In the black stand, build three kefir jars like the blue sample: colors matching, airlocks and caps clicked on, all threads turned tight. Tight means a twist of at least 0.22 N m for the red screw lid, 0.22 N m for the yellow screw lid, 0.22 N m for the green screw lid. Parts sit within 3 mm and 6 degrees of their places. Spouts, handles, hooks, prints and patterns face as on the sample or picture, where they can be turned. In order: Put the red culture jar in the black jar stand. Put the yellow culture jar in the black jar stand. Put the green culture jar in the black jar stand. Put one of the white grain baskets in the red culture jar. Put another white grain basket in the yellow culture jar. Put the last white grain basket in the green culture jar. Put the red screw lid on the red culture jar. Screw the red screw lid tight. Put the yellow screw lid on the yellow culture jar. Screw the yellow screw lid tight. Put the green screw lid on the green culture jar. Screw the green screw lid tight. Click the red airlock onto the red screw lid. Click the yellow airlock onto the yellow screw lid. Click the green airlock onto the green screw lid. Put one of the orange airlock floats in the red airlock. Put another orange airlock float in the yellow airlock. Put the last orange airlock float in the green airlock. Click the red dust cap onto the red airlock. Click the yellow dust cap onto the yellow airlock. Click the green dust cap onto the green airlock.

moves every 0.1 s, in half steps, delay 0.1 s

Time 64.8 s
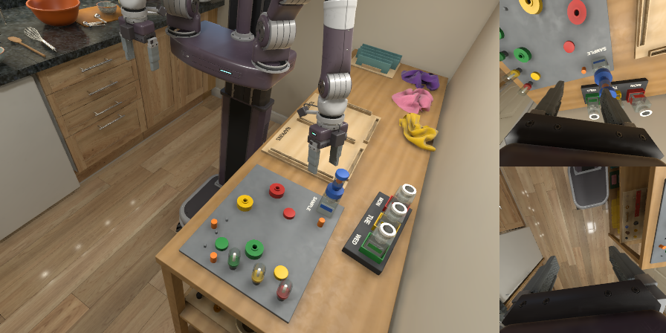C543 R427609479500600500585500448094e442503525 L563638407511598481587500548068e545520448

L425584560504520504500
L436604553504522504500
L452612542504520502500
L467610528504518502500
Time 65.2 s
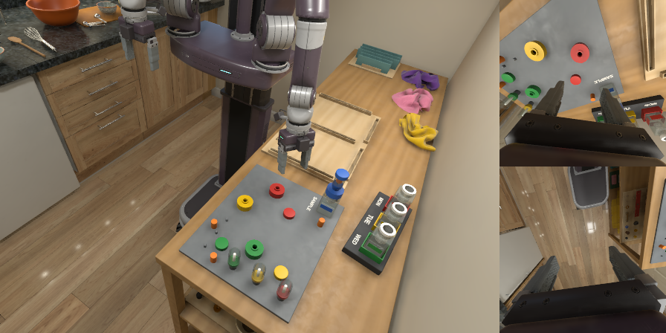C543 R427609479500600500585500448094e442503525 L547656419507598483594500534068e538534452

L483588517502514502500
L492560508502510502500
L498532504
L500514502
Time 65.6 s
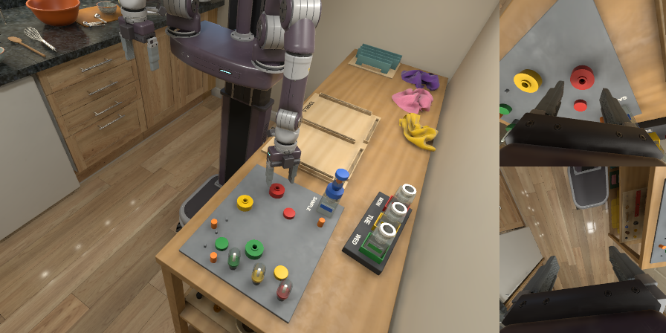C543 R427609478500600500585500448094e442503525 L543676423504599485597500524068e536552452

L498504502
hold
hold
hold
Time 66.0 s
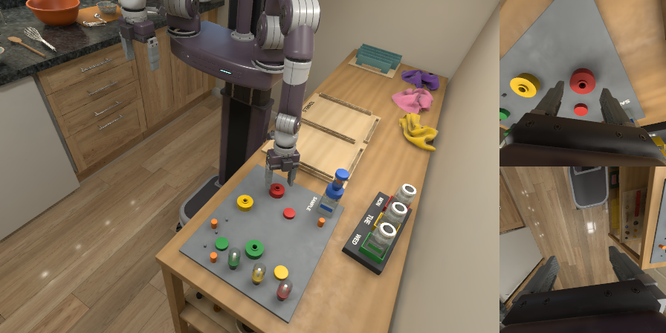C543 R427609479500600500585500448094e442503525 L543678423504599485597500523068e536554451

hold
hold
hold
L502498502
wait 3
Le500500498
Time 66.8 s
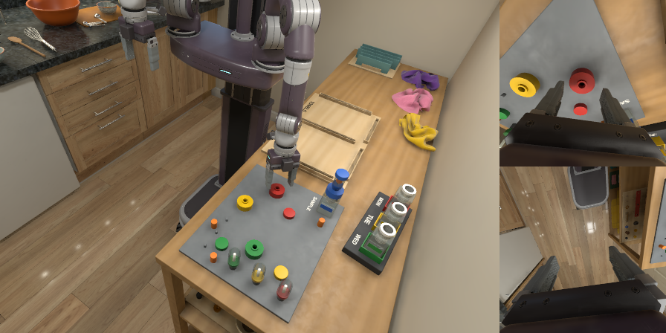C543 R427609479500600500585500448094e442503525 L543678423504599485597500523068e537554451

L500498500498500500500e500500498
L498506500e498506496
Re500502504 L496518500e496520498
Re500498502 L496528502e496530500
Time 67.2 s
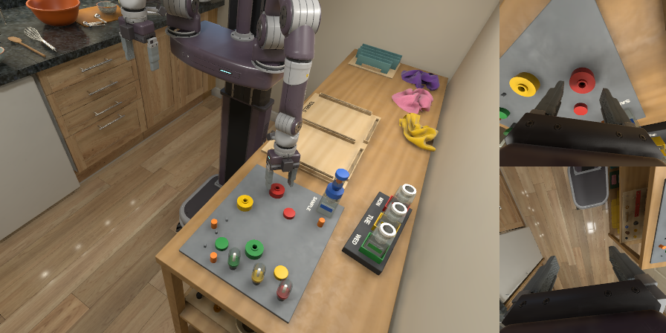C543 R427609479500600500585500448094e442503525 L543678423503599484597500523068e537555451

Re500496498 L498534500e498534498
Re500496498 L500530500e500532494
L500518500e500518494
L500506502e498508496
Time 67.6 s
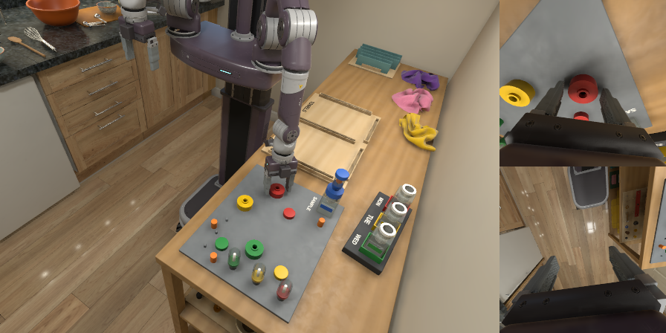C543 R427609479500600500585500448094e442502525 L542685422503599485597500523068e536562450

L498500502e498502498
Le498500498
hold
hold
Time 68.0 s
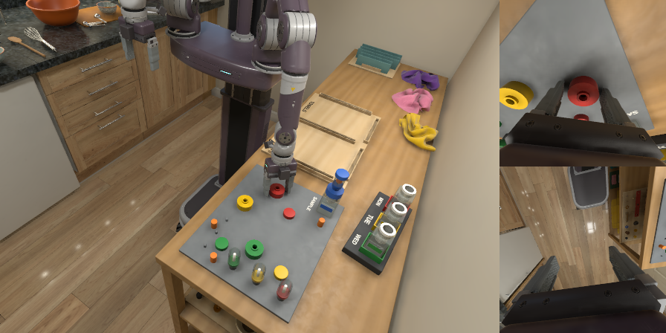C543 R427609479500600500585500448094e442503525 L542687423503599485597500523068e536563450

hold
L500498502500500500478
hold
hold
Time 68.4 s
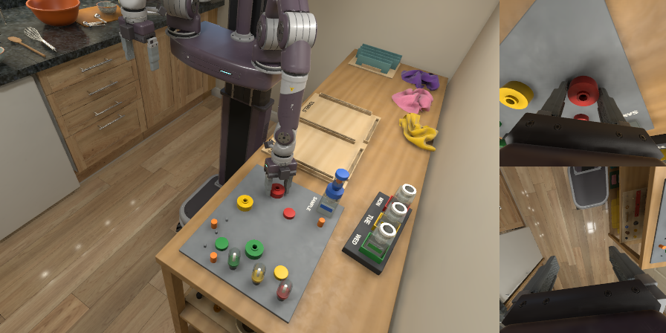C543 R427609479500600500585500448094e442503525 L542687423503599485597500523051e536563450

hold
L498490500
L498474500500500500495
L506452504500496500500
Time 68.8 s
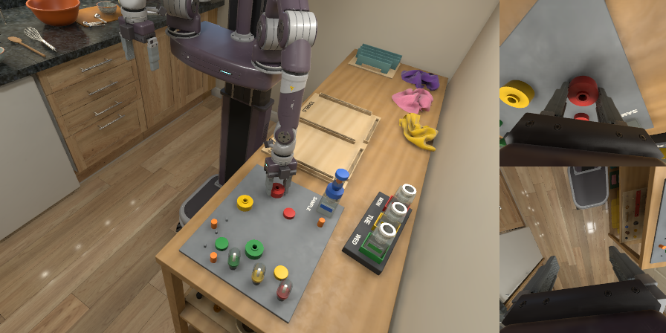C543 R427609478500600500585500448094e442503525 L542685422503599485597500523051e536562450

L521426513500488500500
L547414524500476502500
L584414536502458500500
L610424547502444500500
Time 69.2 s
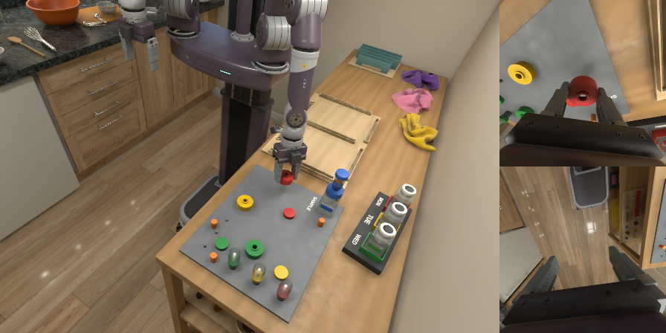C543 R427609479500600500585500448094e442503525 L549669425504599485593502536051e539548453

L617434558502434500500
L611448553502434498500
L599462527504442498500
L594470503504446498500
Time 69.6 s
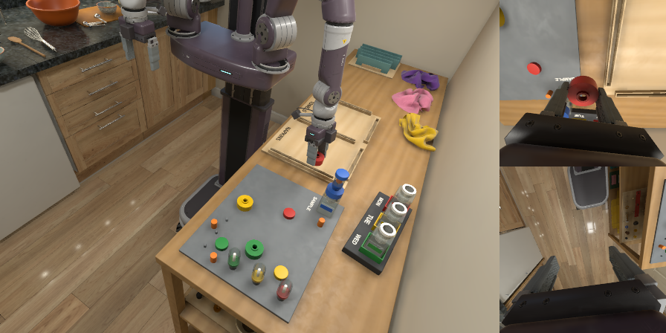C543 R427609479500600500585500448094e442503525 L573656435510599489567502574051e554533457

L580480494502456498500
L556488491500470498500
L538490492500480498500
L532488492500482500500
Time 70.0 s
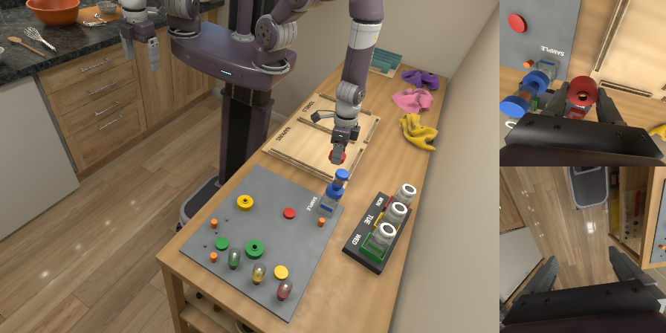C543 R427609478500600500585500448094e442503525 L588652434513599493543500590051e567528452

L532490494500482500500
L534492492500482500500
Re500500500 L534490490500482500500e510502504
L533490488500484500500
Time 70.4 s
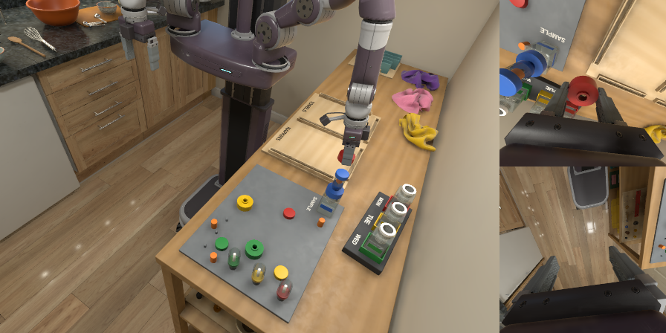C543 R427608479500600500585500448094e441502524 L595650432514599495531500595051e572527449

L549486484500472500500
L588478466500450500500
L616482450500436500500
L625482440500430500500
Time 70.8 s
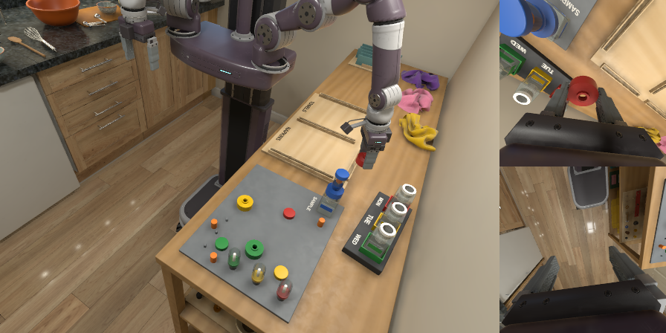C543 R427609479500600500585500448094e442503526 L611648426515599500502499600051e575530450

L621486440500432498500
L609490443500438496500
L588496454498450496500
L557502471498468496500
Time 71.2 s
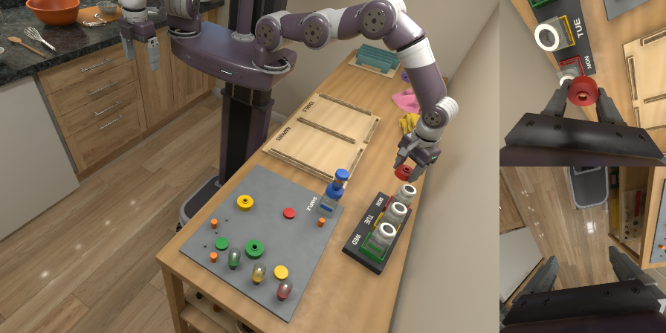C543 R427609478500600500585500448094e442503526 L636646413512599508455498589051e584547446

L529504485498482496500
L512504495500492498500
L502504500
hold
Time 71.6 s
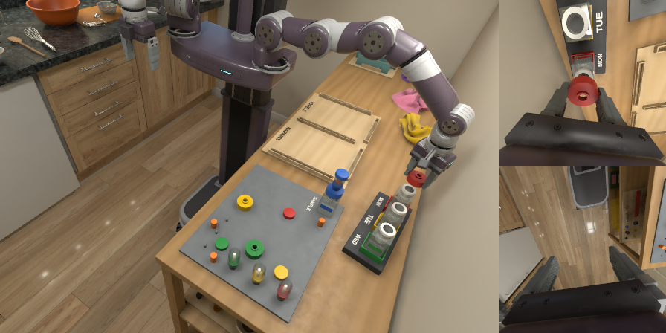C543 R427609479500600500585500448094e442503526 L642647409512599509445499583051e588559444

L498500502
hold
hold
L498510502
L498522502
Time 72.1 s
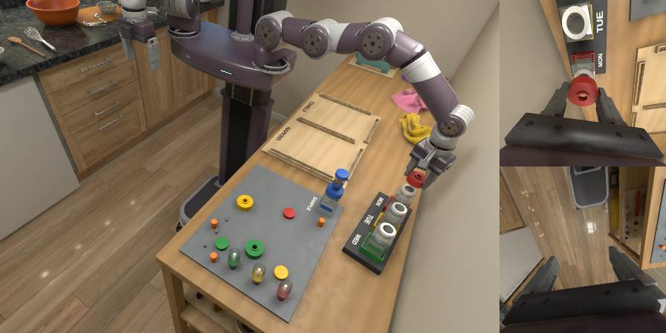C543 R427609479500600500585500448094e442503525 L642647409512599509445499583051e588559444

L500532502
L500538502
L498538502
L498530502
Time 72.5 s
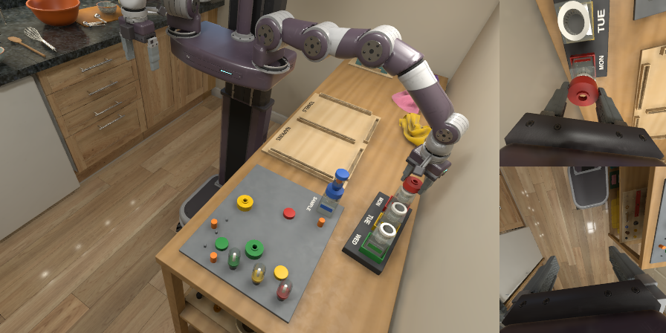C543 R427609479500600500585500448094e442503526 L642655410512599509445499583051e589565443

L496520502
L498508502
hold
hold
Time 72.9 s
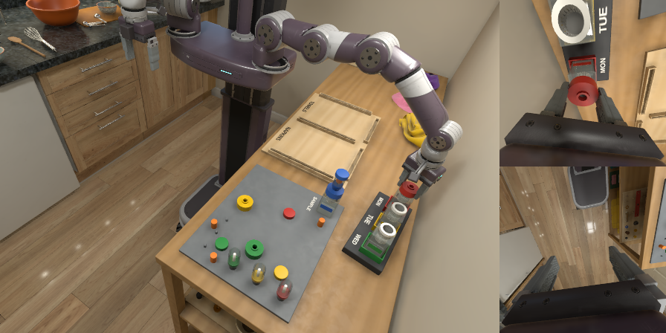C543 R427609479500600500585500448094e442503525 L642659410513599509445500583051e589568443

hold
L498504502500514500500
L498504500500534500500
L500504500500560500500
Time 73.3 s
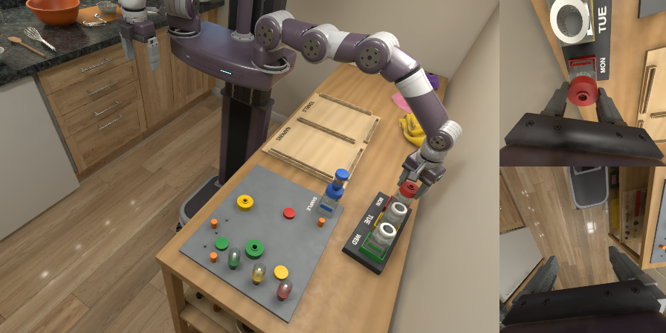C543 R427609479500600500585500448094e442503525 L642659410513599508448500586051e589567443

L500504500498580500500
L500504500500590500500
L498504498500592500500
L498504500500592500500
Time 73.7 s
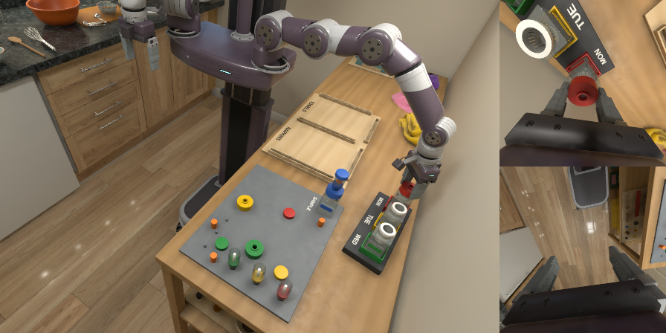C543 R427609479500600500585500448094e442503525 L642659409516599500501500600051e589563444

L498504500500592500500
L498504500500592500500
L496504500500592500500
L496504500500592500500
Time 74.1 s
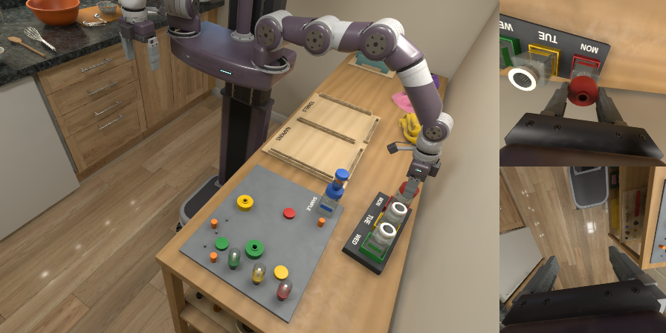C543 R427609479500600500585500448094e442503525 L642659409512599490565500576051e591561447

L496504500500594500500
L496504502500592500500
L496504502498590500500
L496504502500586500500
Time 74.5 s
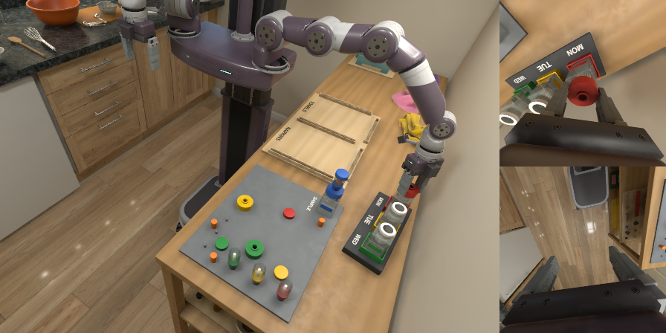C543 R427609479500600500585500448094e442503525 L642659408502599485599500517051e593564449

L496504502500578500500
L496504502500556500500
L498504502500534500500
L498504502498518500500
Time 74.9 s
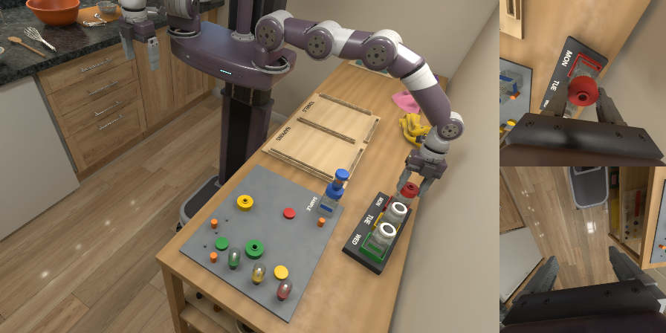C543 R427609479500600500585500448094e442503525 L641659408494599486593500462051e595569450

hold
hold
L500498500
hold
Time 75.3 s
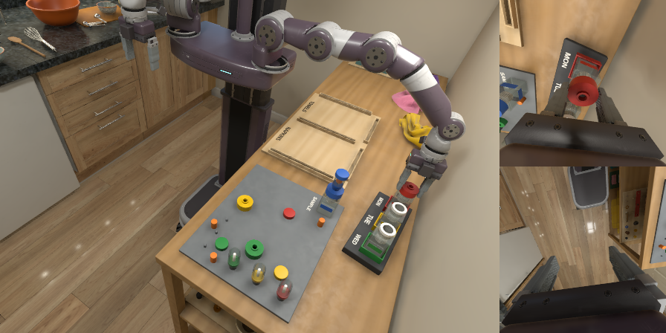C543 R427609479500600500585500448094e442503525 L641659408493599486589500455051e595570450

hold
hold
L498498502500500500500
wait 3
L498498502500500500511
hold
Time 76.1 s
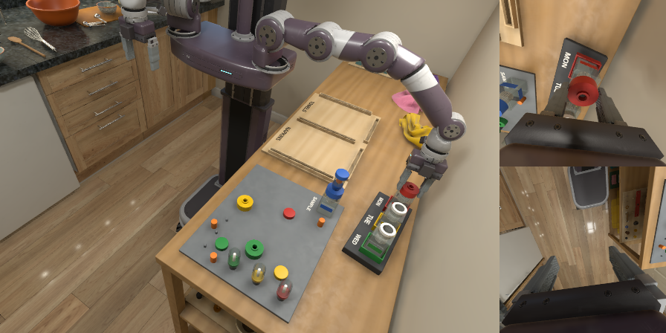C543 R427609479500600500585500448094e442503526 L641659408493599486589501455051e595570450

hold
hold
hold
L498498502500490500500
L498502502500474500500
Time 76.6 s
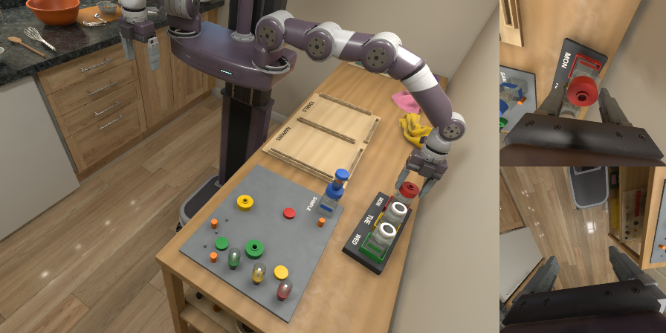C543 R427609479500600500585500448094e442503526 L642659408492599486589501455062e595570450

L498502502500448500500
L500500500500420500500
L502498500500406500500
L500496502500402500500
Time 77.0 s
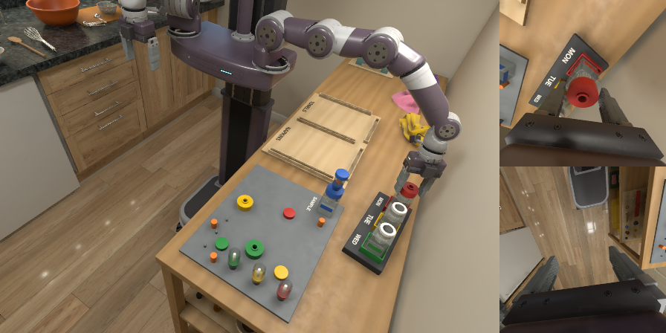C543 R427609479500600500585500448094e442503526 L642660408498599485600501493062e594566450

L498496504502402500500
L500498502502400500500
L500500502500402500500
L500496502500402500500
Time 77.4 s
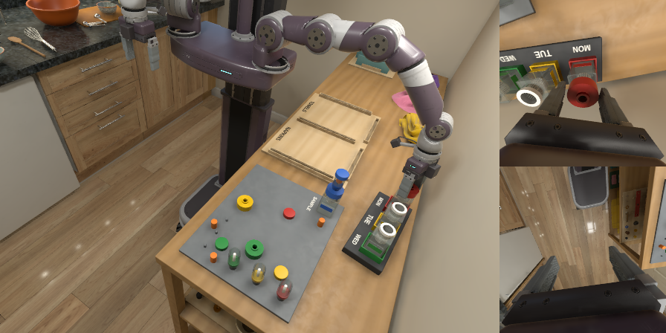C543 R427609479500600500585500448094e442503526 L642660409509599488578500563062e592562448

L498496504500400500500
L498498506500400500500
L498498504500400500500
L498498504502400500500
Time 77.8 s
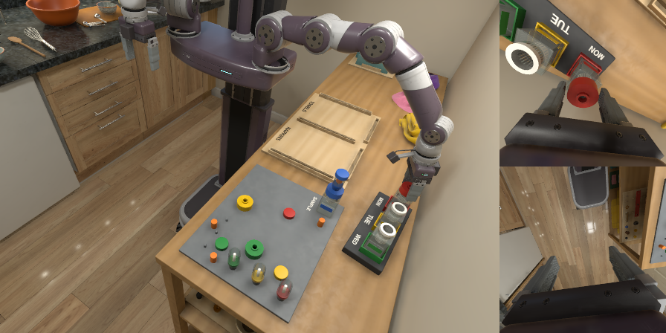C543 R427609479500600500585500448094e442503526 L642660409515599498514500599062e590562445

L498498504502408500500
L498498502500420498500
L498498502500438498500
L498498504500460500500
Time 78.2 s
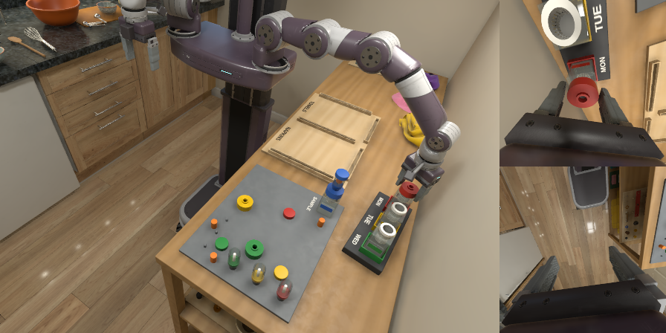C543 R427609479500600500585500448094e442503526 L642660409513599509447500585062e589568443

L498496504500478500500
hold
hold
hold
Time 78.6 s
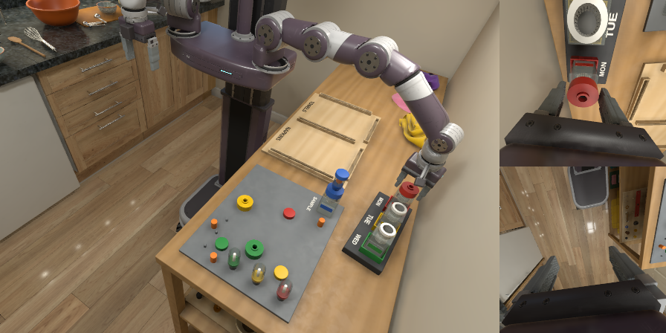C543 R427609479500600500585500448094e442503526 L642660410511599511431499572062e589570442

hold
L498498502498500500484
hold
hold
hold
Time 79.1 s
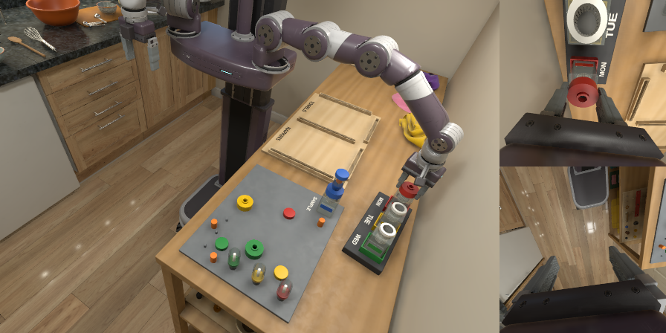C543 R427609479500600500585500448094e442503525 L642660410511599511431500572051e589570442

L498498502500504500494
L498498500500518500500
L500498500500538500500
L500498500500566500500
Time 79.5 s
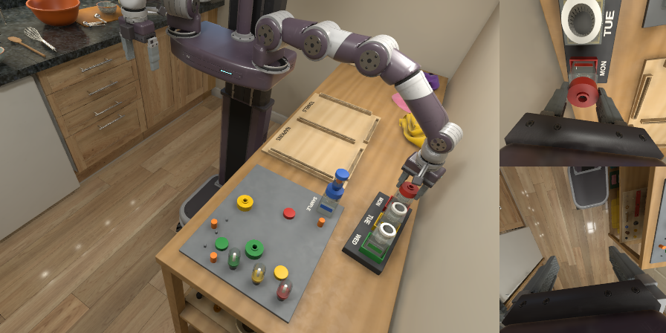C543 R427609479500600500585500448094e442503525 L642660409512599510439500579051e589569442

L500498500500588500500
L500498500500596500500
L498498500500598500500
L498498500500598500500
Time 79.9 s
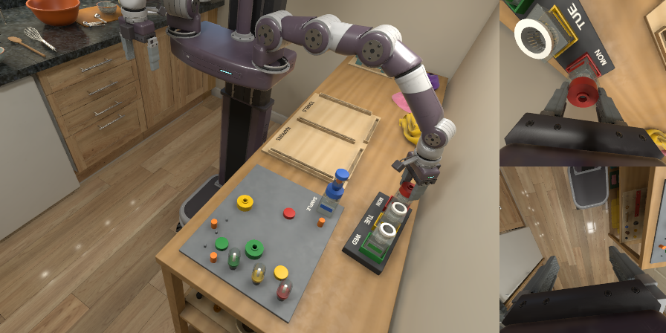C543 R427609479500600500585500448094e442503525 L642660409515599500500500600051e589564444

L498498500500598500500
L498498500500598500500
L498498500500598500500
L496498500500600500500
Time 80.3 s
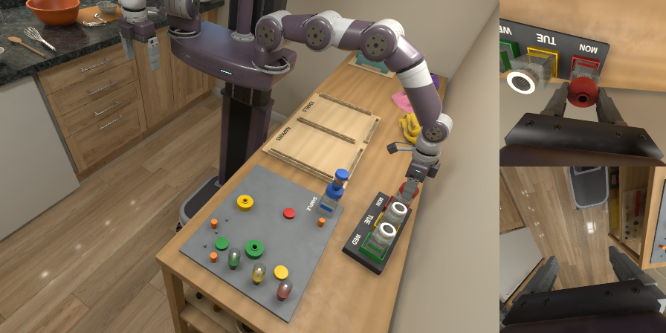C543 R427609479500600500585500448094e442503525 L642660409511599490568500573051e591561447

L496498500500600500500
L496498500498598500500
L496498500498598500500
L496498502500592498500
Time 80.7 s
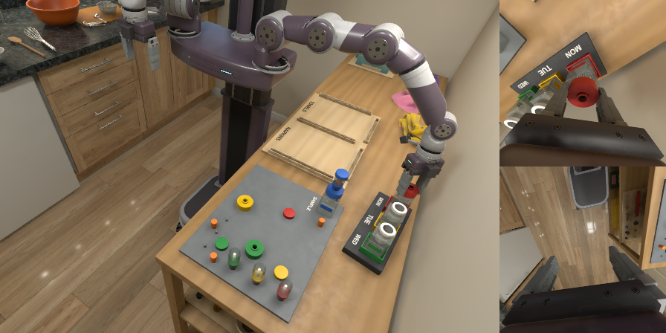C543 R427609479500600500585500448094e442503526 L642660408500599484600501507051e593564450

L496498502500580498500
L496498502500558500500
L494498504498534500500
L494498504498514500500
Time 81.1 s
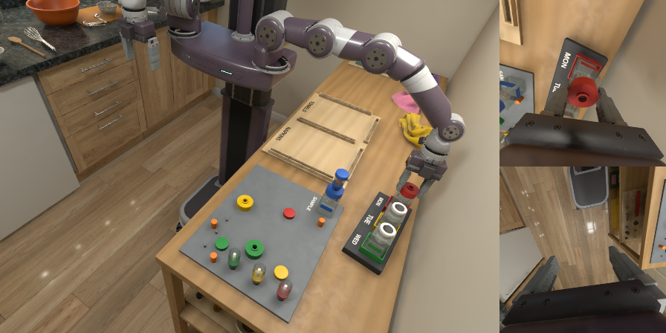C543 R427609479500600500585500448094e442503526 L642660408493599486590501456051e595570450

L494498504500504500500
hold
hold
L496498504500500502511
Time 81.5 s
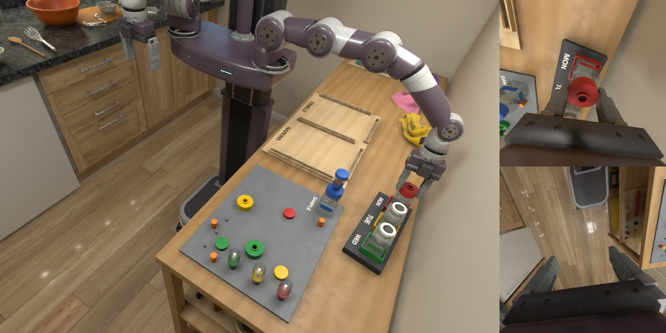C543 R427609479500600500585500448094e442503525 L641660409493599486588499452051e595570450

hold
hold
hold
L500498500502496500500
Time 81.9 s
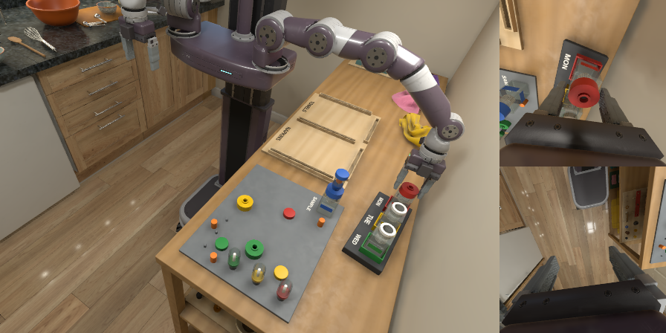C543 R427609479500600500585500448094e442503525 L641660409492599486588500452062e595570450

L502498498502482500500
L502498498500462500500
L500496500500434500500
L500496502500410500500
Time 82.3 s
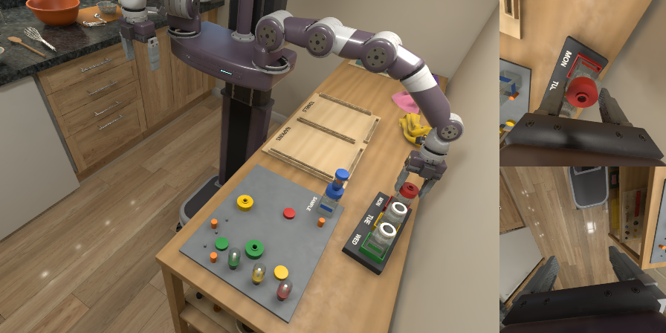C543 R427609479500600500585500448094e442503525 L642661408495599485596501472062e595570450

L500496502500400500500
L500498502500398500500
L500498502500400500500
L500496502500402500500
